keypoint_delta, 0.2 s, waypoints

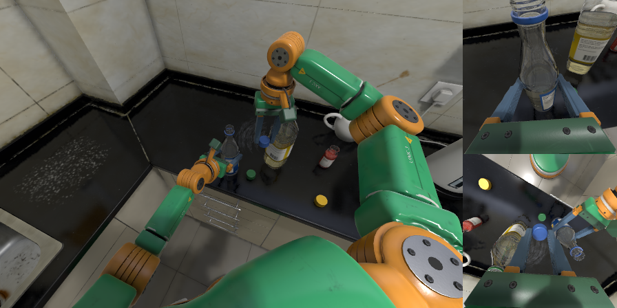R 92 375 338, -2 100 0, -100 -2 -2, 31. L -5 506 387, 40 51 76, 88 0 -47, 65. Camera 1414, 0 80 60, 100 0 0

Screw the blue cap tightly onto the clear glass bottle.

R476480506468499503529500502 L500500500491500505509500495
